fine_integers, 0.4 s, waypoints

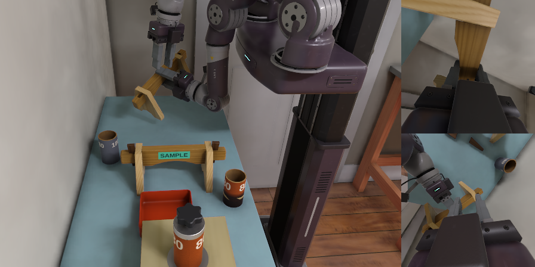R 376 -55 261, 14 0 -99, 80 59 12, 34. L 379 -161 172, 78 -62 10, 16 34 93, 38. Base. Camera 381 890 644, -11 -82 -56, -99 11 4
37597,-5512,26132,13597,26872,1026,3432,37893,-16105,17177,12022,8794,4240,3814,0,0,0

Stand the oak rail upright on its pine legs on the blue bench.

46936,-5949,27721,8381,29974,113,3432,46417,-12482,16547,11963,10272,8075,2817,13,-1,1
